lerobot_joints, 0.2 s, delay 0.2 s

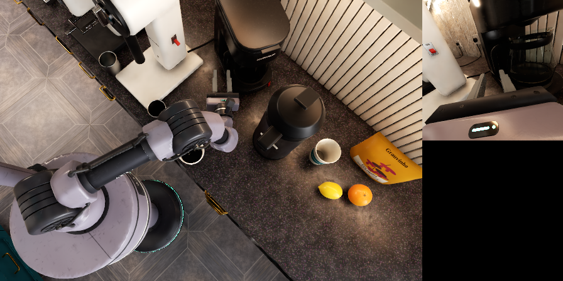R joints 16 77 88 -41 -86 -140, 646 56 103, 68 71 -19, 72 -70 -3, 36. Torso joints 379. Camera 262 -277 1083, 18 18 -97, 71 -70 0
{"j1.pos": 16.4, "j2.pos": 77.3, "j3.pos": 88.4, "j4.pos": -40.6, "j5.pos": -86.4, "j6.pos": -139.8, "grip.pos": 33, "t1.pos": 378.8}

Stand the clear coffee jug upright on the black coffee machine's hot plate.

{"j1.pos": 22.9, "j2.pos": 69.9, "j3.pos": 99.3, "j4.pos": -44.6, "j5.pos": -91.0, "j6.pos": -141.4, "grip.pos": 33, "t1.pos": 378.7}
